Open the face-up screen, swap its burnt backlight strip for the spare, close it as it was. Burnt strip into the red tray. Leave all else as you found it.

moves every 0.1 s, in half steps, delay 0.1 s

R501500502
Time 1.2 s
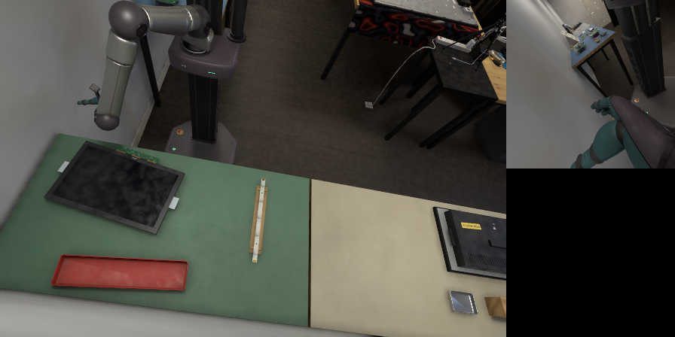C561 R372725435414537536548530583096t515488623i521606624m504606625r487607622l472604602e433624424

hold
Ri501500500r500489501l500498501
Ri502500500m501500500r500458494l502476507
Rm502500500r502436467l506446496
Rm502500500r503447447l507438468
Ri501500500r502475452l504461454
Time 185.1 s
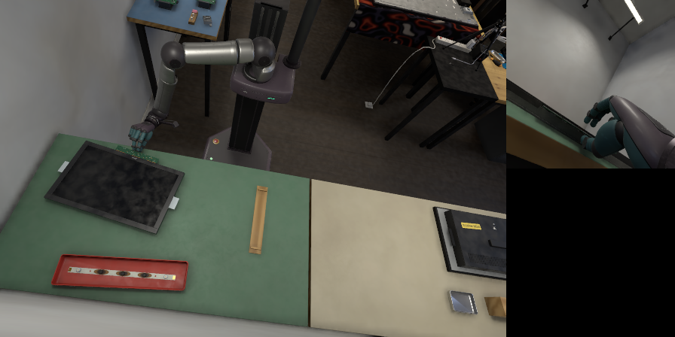C561 R416757399474541413487409461022t515529625i524565625m506566626r490540566l479539560e454679460

R497412547544508485500
R495406546545510485500
R493408542544510485500
R494416538542508486500
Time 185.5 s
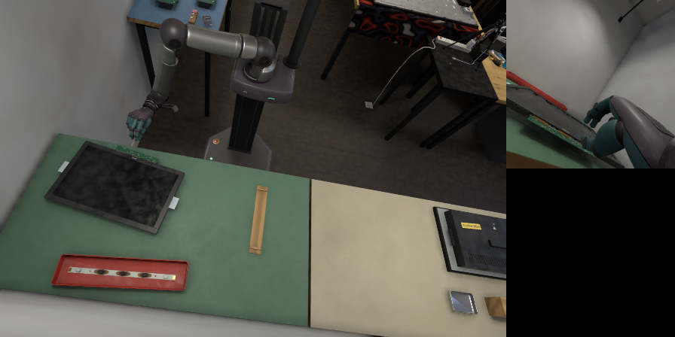C561 R415745407474560425479420443021t515529625i524565625m506565625r490540566l479539560e456656460

R496430531534508488500
R496444525527506491500
R499462517517504494500
R499478511
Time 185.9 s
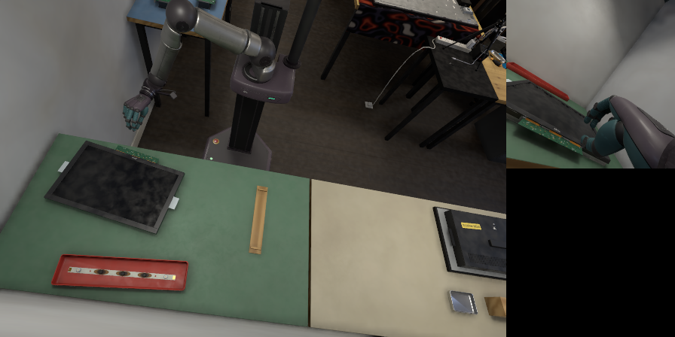C561 R414735412476574438472433431021t515529625i524565625m506565625r490540566l479539560e464636458

hold
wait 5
R504500499
hold
hold
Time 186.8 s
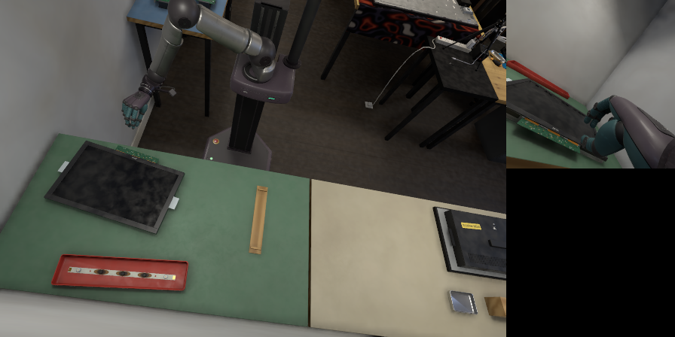C561 R414734413476576440471435429021t515529625i524565625m506565625r490540566l479539560e466633457

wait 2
Rt506502500i500506501m500502500
Rt530516496i501522501m501517504r500499508l500500502
Rt548534483i503551493m500549502r498512538l499501517
Rt545551467i503568474m499567491r493556553l491526542
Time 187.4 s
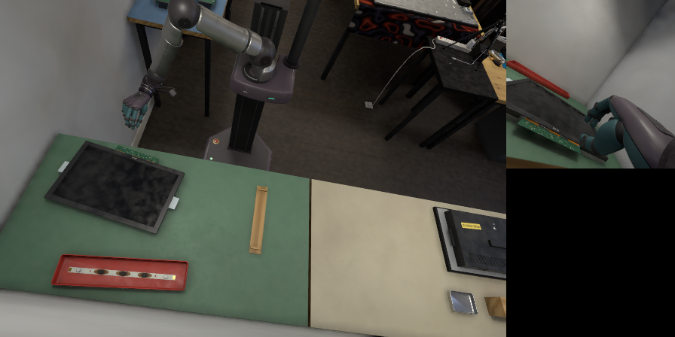C561 R414734413476576440471435429023t524532625i524572627m506568626r490540568l479539560e466633457

Rt519557456i501554472m498565477r492599526l483569534
Rt492546463r495589499l481582507
Rt489525479i500510490m499517487r498551481l487559485
Rt492510492i500504496m499509491r500514489l497523484
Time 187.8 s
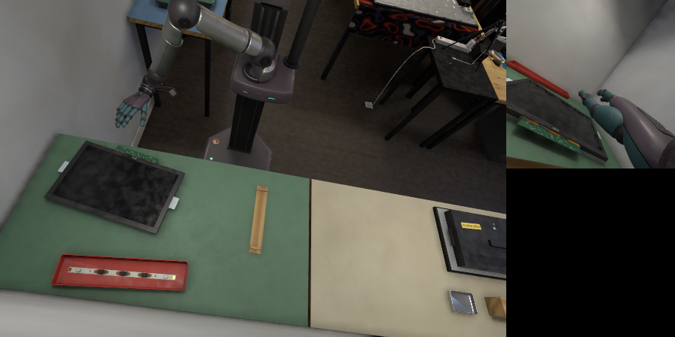C561 R414734413476576440471435429033t566593582i526639601m505644611r483626612l463598602e466633457

Rt496503498m499506494r500508492l500506494
R496504493502506499500
R483512481503512497500t497501501m500502498r500504496
R466524463504524494500t499500500
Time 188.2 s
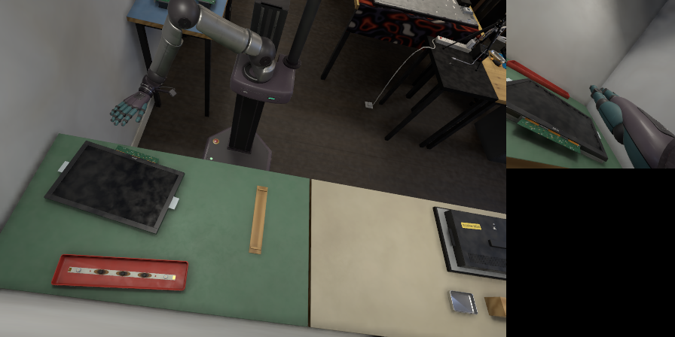C561 R414734413476576440471435430029t556604574i527643597m504653603r483644598l460622586e466633457

R450534445506534494500
R437542433506544492500
R429548421508548491500
R424552418507552489500
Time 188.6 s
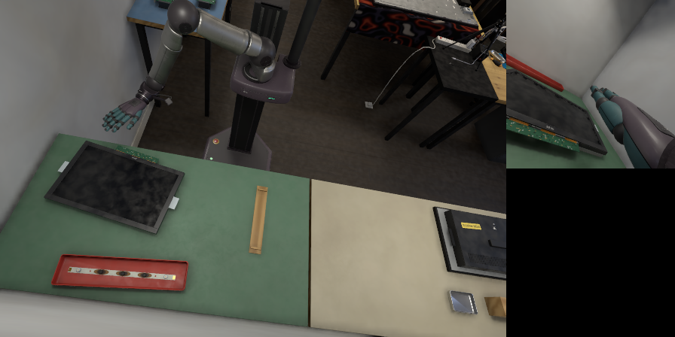C561 R407738406470579446459438433029t555604574i527643597m504653602r483645597l460623585e467635453

R422552415509554490500
R420552415509554490500
R422552415509554490500
R422554415509554489500
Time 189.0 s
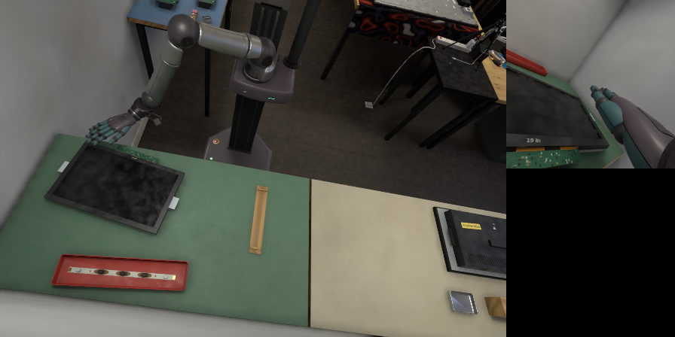C561 R394747394462583459438444445030t555604574i527643597m504653602r483645597l460623585e467642443

R422554415507554489500
R428560419508550491500
R438568428506544494500
R457576443505532496500
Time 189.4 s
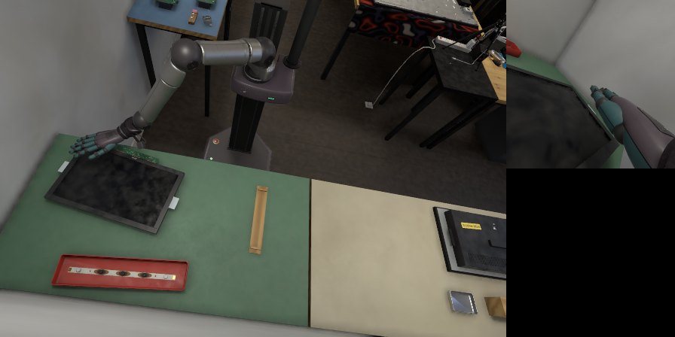C561 R381756382457587474422450462030t555604574i527643597m504653602r483645597l460623585e471654428

R479580463
R493576479501508502500
R500568494499504504500
R502556499498502505500
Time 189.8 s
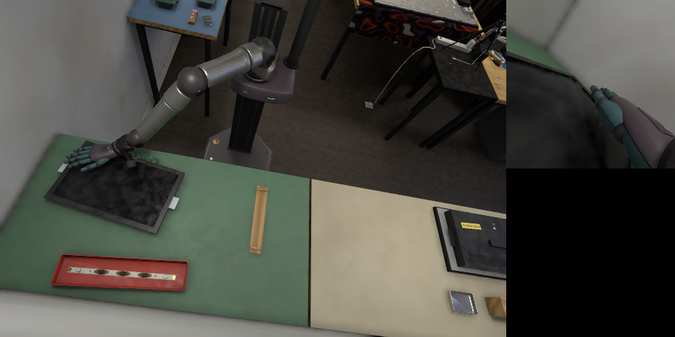C561 R376768375457588482416453472030t555604574i527643597m504653602r483645597l460623585e476671419

R503548501498500505500
R503540503498500505500
R503546503498500507500
R503548503
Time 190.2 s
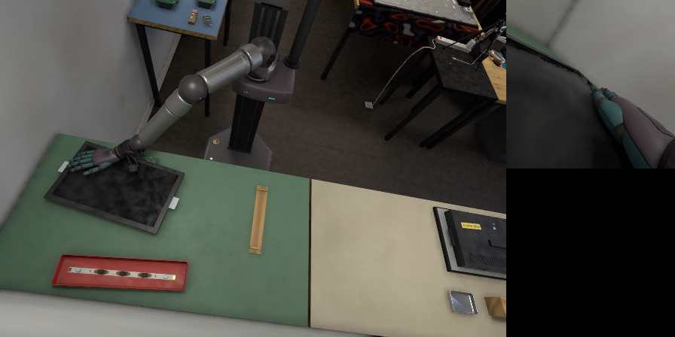C561 R376774375455588481417452473030t555604574i527643597m504653602r483645597l460623585e476678418

R503548503
hold
Rm500498503r500498503l501499501
Rr500497504l501498502
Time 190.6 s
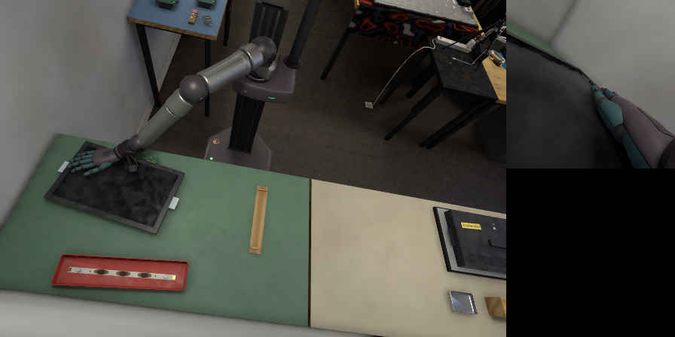C561 R376774375457589483416454472031t555604574i527643597m504655599r482647595l460624584e476679418

Rm500496505r500497503
Rm501497504r500498503l501498503
hold
Rm501497504r500496505l501497503
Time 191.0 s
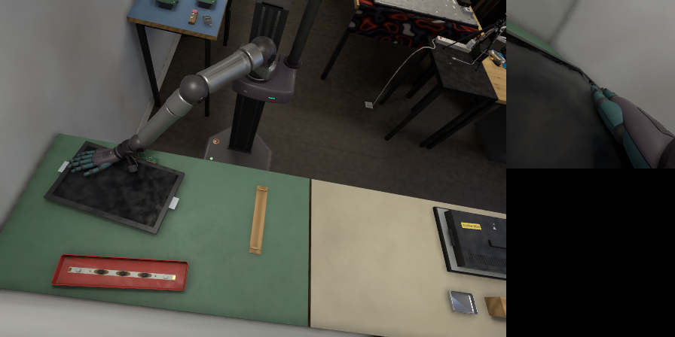C561 R376774375457589483416454471031t555604574i527643597m504656599r482647595l460624583e476678418

R501550504r500495505l501497503
R501560504491502516500r500495505l501497503
R501566504m501496504r500495505l501497503
R501568504m501496504l501497504
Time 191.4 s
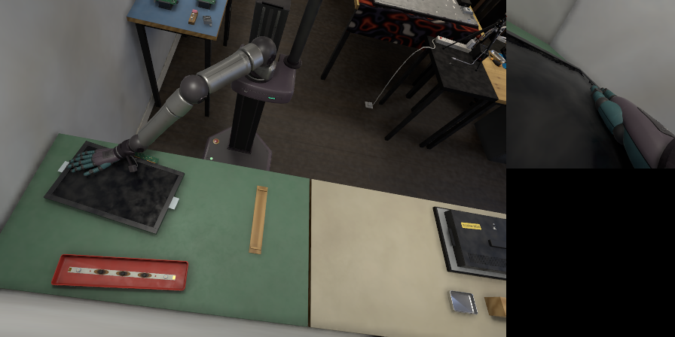C561 R376774375457589483416454471031t555604574i527643597m504655600r482646595l460623584e476679418

Rr500495505
R501568504492502513500m501494506
hold
R501568504492502513500m501493507
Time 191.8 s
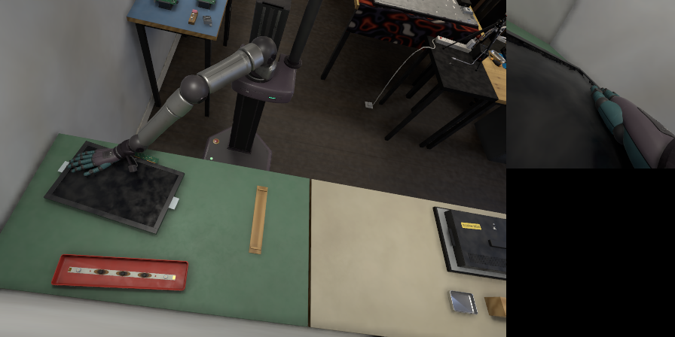C561 R376774375458589483416455471031t555604574i527643597m504656599r482647595l460624584e476679418

R501568502491502511500t498501500l502496505
Rr500494507l502495505
R501568502493502511500t500500501m500492508l502495506
R501568502492502509500t499500500m500492509
R501554502t502500500r501493508l501495506
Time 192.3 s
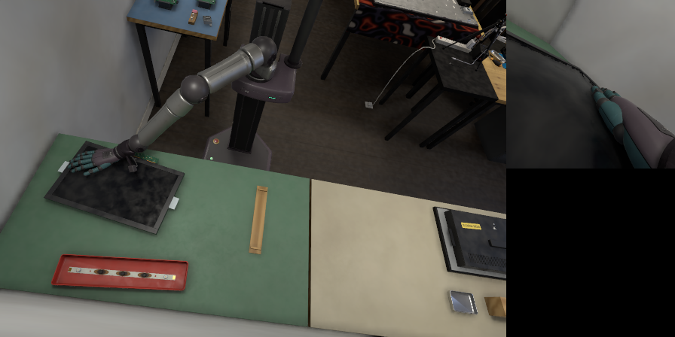C561 R376774375458589484416455471030t554604574i527644597m504655599r482647595l460624584e476679418

R501532502494502506500t500501500m500492510
R501506502t501500500m500492509
R501476502495500504500m500492509r500492509
R513450494494498502500m500491509r500492509l501495506
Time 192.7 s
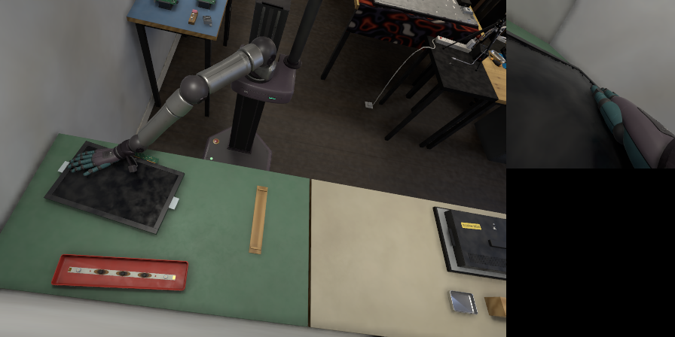C561 R376774375457589484416454472029t555604574i527643597m505654601r483646596l460623585e476679418

R533426480494492500500t501500500m500492508
R563426462494484502500l500500499
R588442442495478504500m500504496r500504496l499502497
R610470427497472503500t499500500m500507493r500506494l499503496
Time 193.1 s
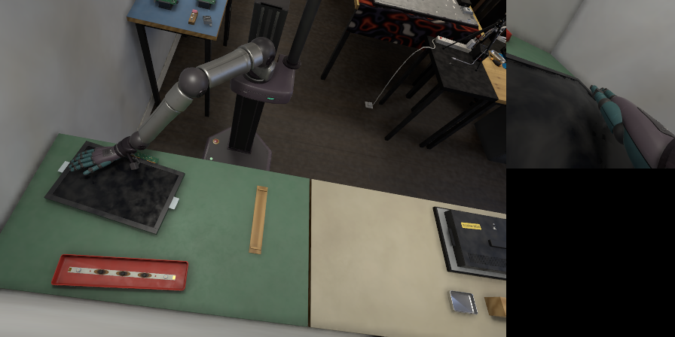C561 R381765371457588480418452469026t556604574i527643597m505646610r483638604l461619590e477668417

R620484417497470503500t501500500m500507493r500506494l499503497
R623492416497468503500t500499500l500502498
R625492415495468504500t501500500
R626494417495466504500r500500499
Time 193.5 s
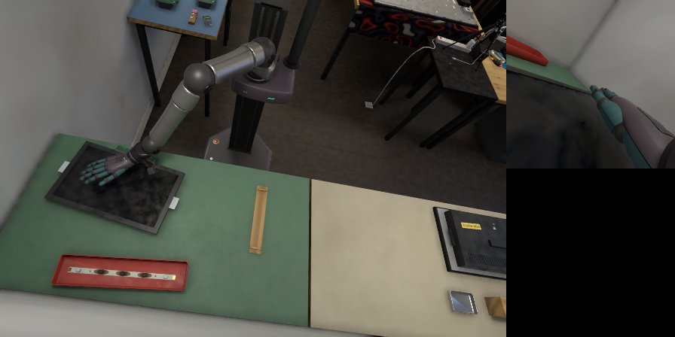C561 R398762359459587472424450457029t556604574i527643597m505653602r483645598l460622586e482660414

R625492415495466504500r500500499
R625494415497466503500t499500500r500500499
R623494416497468503500
R623494416497468503500
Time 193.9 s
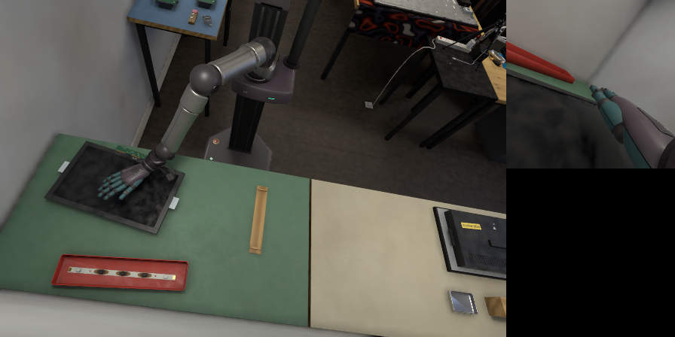C561 R417761345463585463434448446029t556604574i527643597m505653602r483645597l460623585e488657411

R623494416497468503500
R620496419497468503500
R616502420497470503500
R596520434497474503500
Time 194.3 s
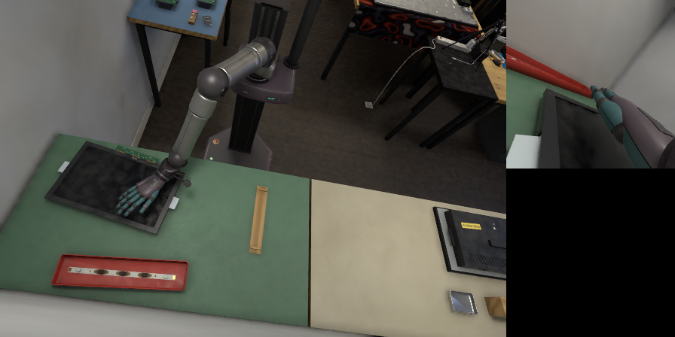C561 R436760332468584456445446437029t555604574i527643597m505653602r483645597l460623585e494656407

R565546457
R537560477498490501500
R516564492496496501500
R508554497
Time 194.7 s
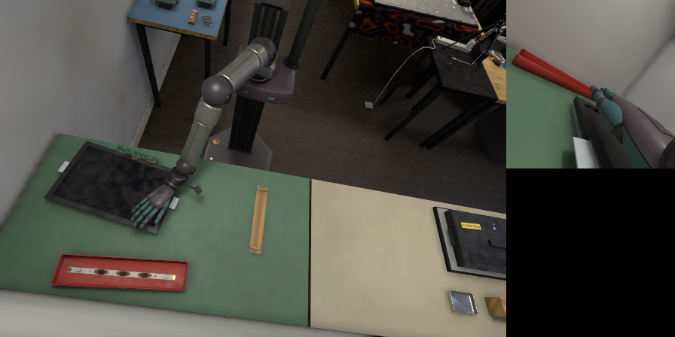C561 R446767325471583453452445432030t555604574i527643597m505653602r483645597l460623585e497661403

R504546501
R503540501496500501500
R501544504495500504500
R501544502
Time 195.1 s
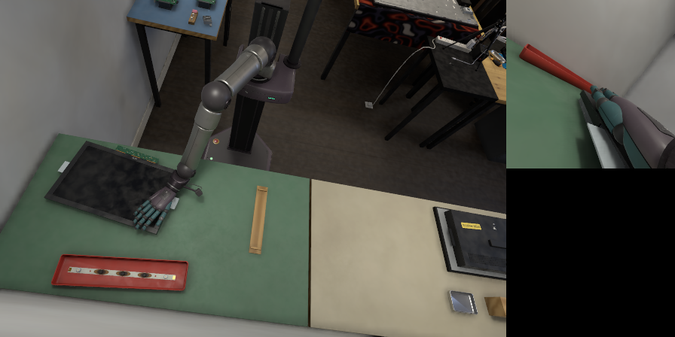C561 R446772325471583453452445432029t555604574i527643597m505653602r483645597l460623585e497667403

R501542502
hold
hold
Rt499500500
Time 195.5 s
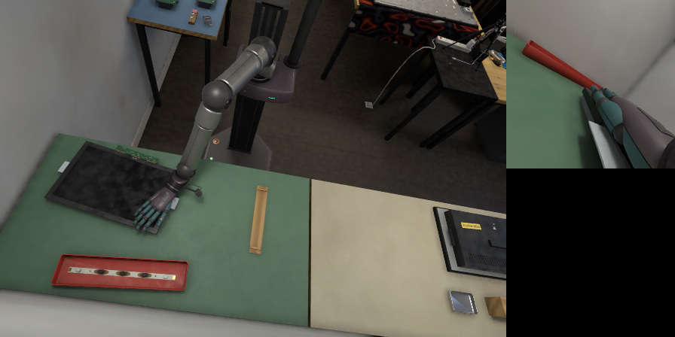C561 R447773325472585456451448430029t555604574i527643597m505653602r483645597l460623585e497667402

hold
hold
R500530500t501500500
R501510502t502500500
R501484504480500509500
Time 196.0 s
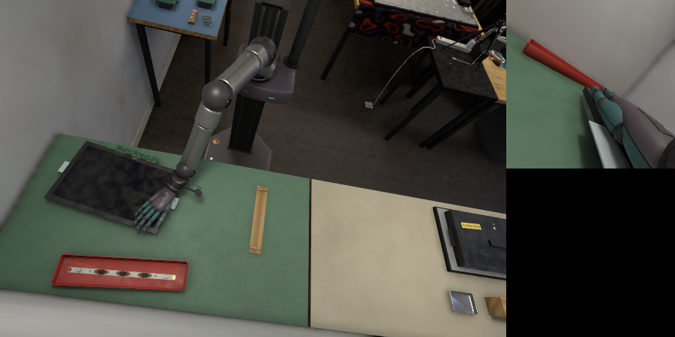C561 R447773325473586457451449429029t554604574i527643597m505653602r483645597l460623585e497666402

R502444506
R500406513
R488384540486498507500
R476388574491496505500t499500500
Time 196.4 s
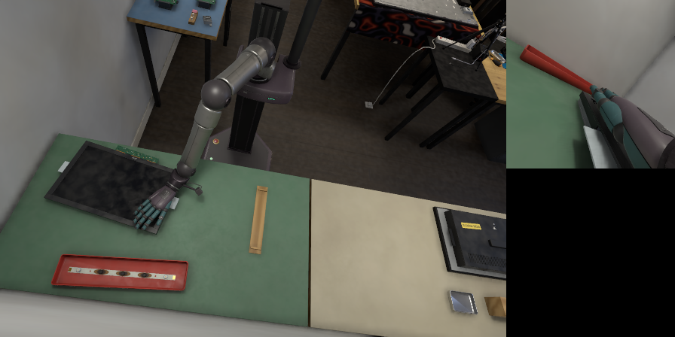C561 R447768325471583453452445432029t556604574i527643597m505653602r483645597l460623585e497662403

R463414608493494504500
R453436630495492504500
R451454641497490503500
R449460646497490503500
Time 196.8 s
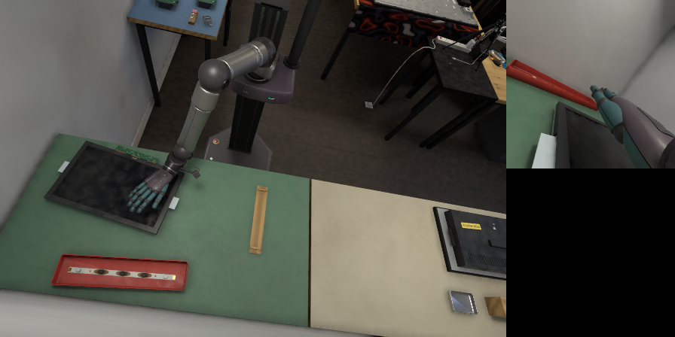C561 R442753338470580448456440433029t555604574i527643597m505653602r483645597l460623585e494648409

R449462648499490503500
R450464650499490503500
R450464650498490501500
R450464650498490501500
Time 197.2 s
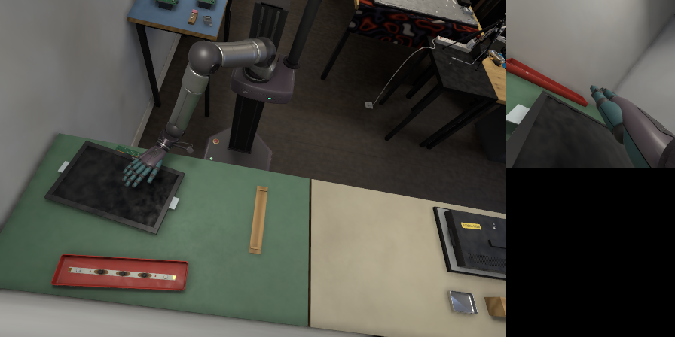C561 R434747360471579446460439431029t555604574i527643597m505653602r483645597l460623585e486641419

R450464650498490501500
R449462648497490503500
R449462648497490503500
R451464648497490503500
